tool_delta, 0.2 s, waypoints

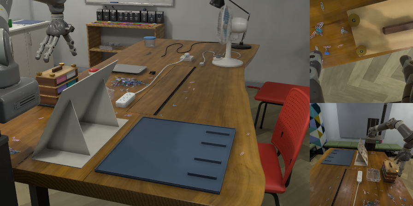R -473 402 1760, 0 100 0, -57 0 -82, 152, tips 0 -89 177, 30 118 163, 0 89 179, -30 116 164. Base. Camera 609, 0 35 94, 100 0 0

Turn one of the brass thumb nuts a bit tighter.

R500500500t500497499i500508493m500501500r500509492 B500500500
